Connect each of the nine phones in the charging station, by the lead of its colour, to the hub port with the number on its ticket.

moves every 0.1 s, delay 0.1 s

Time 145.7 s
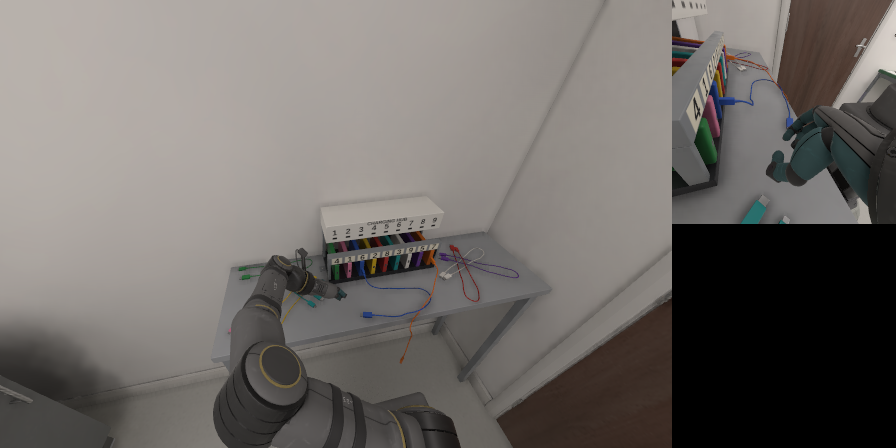C536 R500646360525585547589500454010t514523590i514556592m506537562e480582275

B512545500
B510537500
B508529500
R501499500 B506520500
B503511500
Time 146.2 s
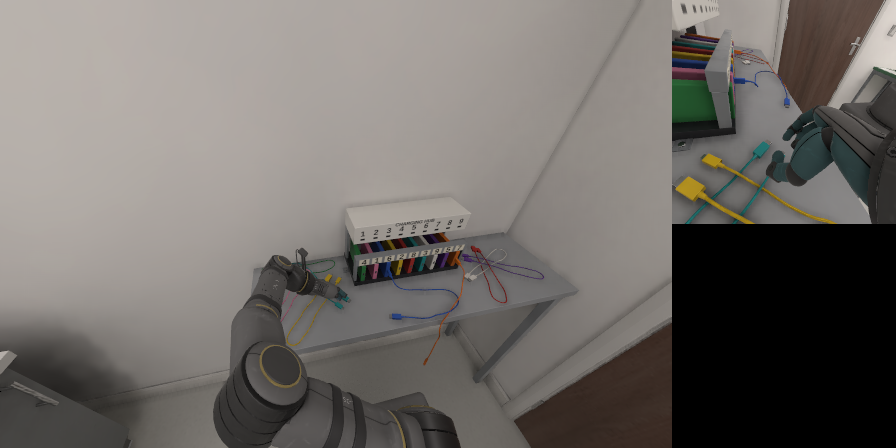C536 R500646360525585547589500454010t514523590i514556592m506537562e480582275

hold
hold
hold
hold
R500500503
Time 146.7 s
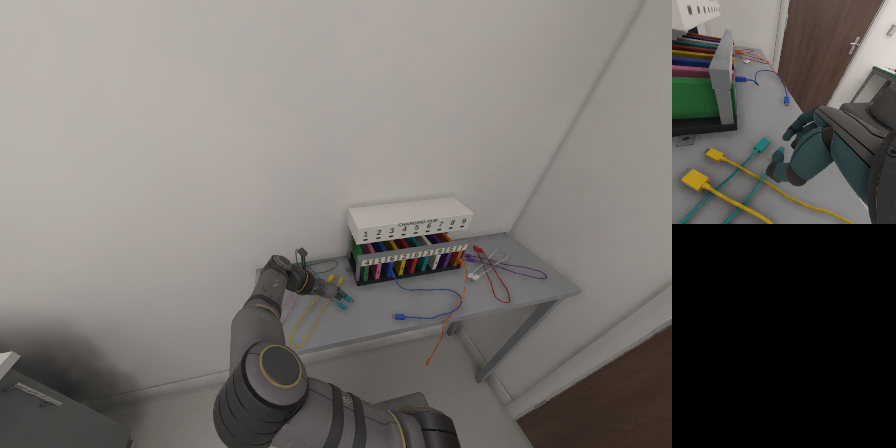C536 R500646360525585547589500454010t514523590i514556592m506537562e479582275

R502500513
R503500526
R503501536
R502500537
R502500526
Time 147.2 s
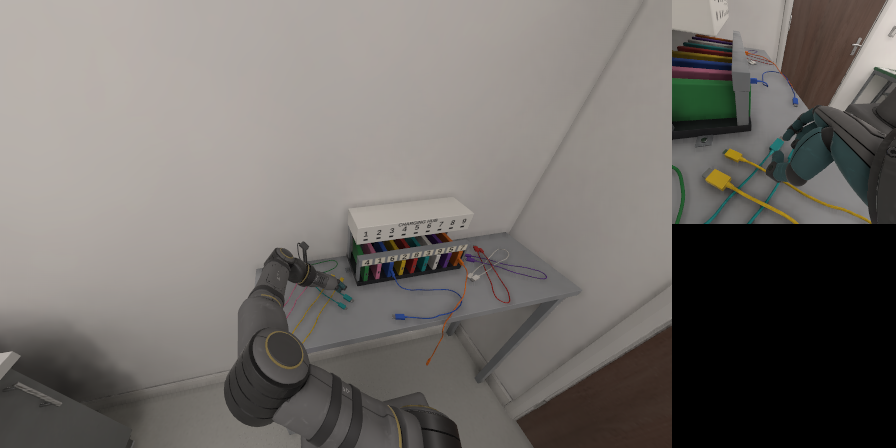C536 R500646370525585547589499454010t514523590i514556592m506537562e479586284

hold
hold
hold
hold
R505503504498500497500
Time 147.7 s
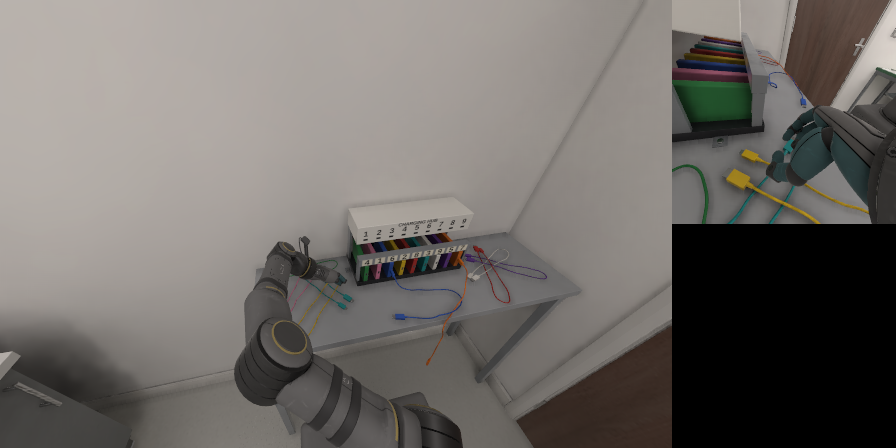C536 R501646373525585547589500454010t514523590i514556592m506537562e479587287

R509506508496499492500
R513510513493499487500
R515512515492499484500
R517514516491499483500
R517514515491499483500
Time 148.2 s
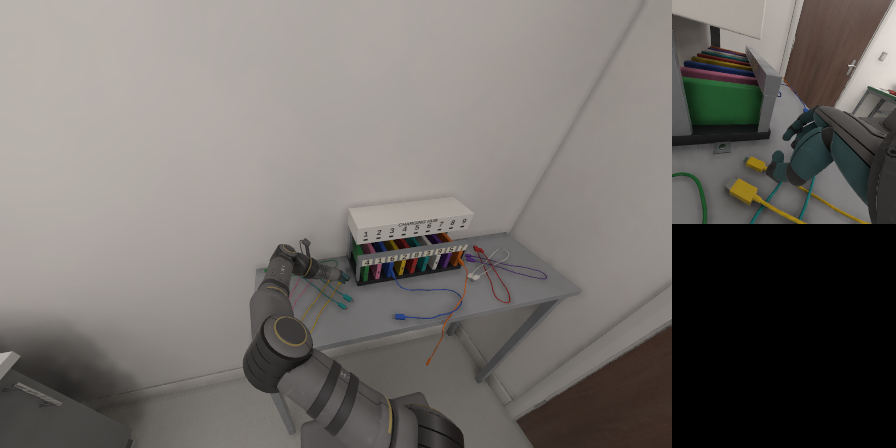C536 R506650378540583539587479456010t514523590i514556592m506537562e479597295

R513514511494499488500
R508514506496499493500
R503513503
R501511501
R499507502
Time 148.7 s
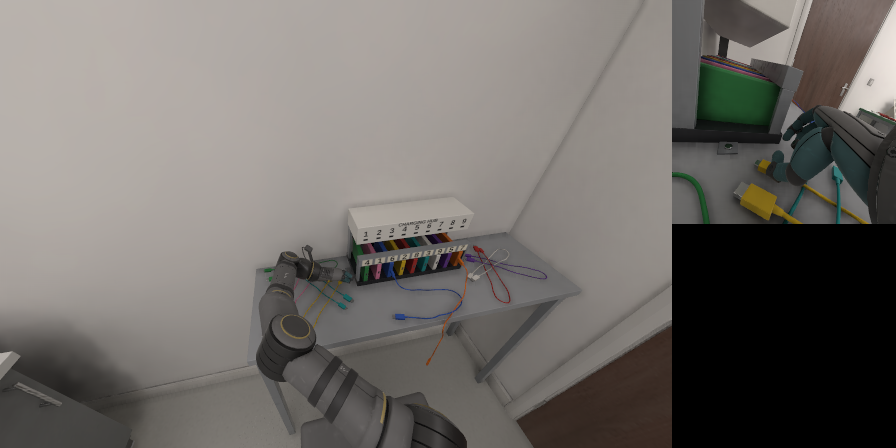C536 R509656380549580534585466459010t514523590i514556592m506537562e479605300

R497504502
R494502503
R493502504
R493502504502500504500
R495503503504500508500t500499500
